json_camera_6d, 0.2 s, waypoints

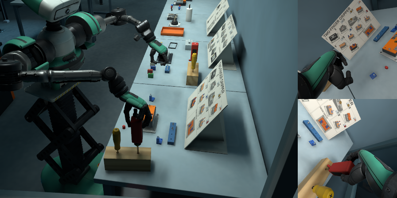R -45 96 1052, -1 96 27, 100 1 1, 37, tips 16 19 124, 24 71 126, 6 70 125, -10 43 56, -22 42 51. L 55 -184 1498, 0 84 54, -90 -24 37, 9, tips 18 -30 106, 18 -64 108, 6 -43 74, -10 -40 66, -21 -39 60. Base. Camera 883, 0 -83 -55
{"right": {"position": [-0.045, 0.096, 1.052], "rotation": [-0.010, -0.268, 0.963, 1.000, 0.009, 0.012], "gripper": 0.037, "thumb": [0.016, 0.019, 0.124], "index": [0.024, 0.071, 0.126], "middle": [0.006, 0.070, 0.125], "ring": [-0.010, 0.043, 0.056], "little": [-0.022, 0.042, 0.051]}, "left": {"position": [0.055, -0.184, 1.498], "rotation": [-0.443, 0.486, -0.753, -0.896, -0.241, 0.372], "gripper": 0.009, "thumb": [0.018, -0.030, 0.106], "index": [0.018, -0.064, 0.108], "middle": [0.006, -0.043, 0.074], "ring": [-0.010, -0.040, 0.066], "little": [-0.021, -0.039, 0.060]}, "base": [0.000, 0.000, 0.000]}

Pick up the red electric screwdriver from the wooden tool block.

{"right": {"position": [-0.044, 0.069, 1.035], "rotation": [-0.010, -0.267, 0.964, 1.000, 0.010, 0.013], "gripper": 0.022, "thumb": [0.017, 0.043, 0.118], "index": [0.023, 0.059, 0.123], "middle": [0.006, 0.058, 0.121], "ring": [-0.011, 0.043, 0.056], "little": [-0.021, 0.042, 0.051]}, "left": {"position": [0.055, -0.184, 1.499], "rotation": [-0.443, 0.486, -0.753, -0.896, -0.241, 0.372], "gripper": 0.009, "thumb": [0.018, -0.029, 0.106], "index": [0.018, -0.064, 0.108], "middle": [0.006, -0.043, 0.073], "ring": [-0.010, -0.040, 0.066], "little": [-0.021, -0.039, 0.059]}, "base": [0.000, 0.000, 0.000]}
